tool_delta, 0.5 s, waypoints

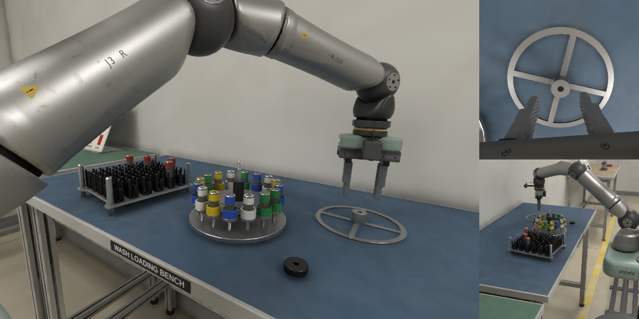R 266 169 508, 0 100 0, 97 0 -26, 51. Camera 243, 1 21 98, 100 -3 0

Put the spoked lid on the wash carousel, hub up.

R501502552500500500500
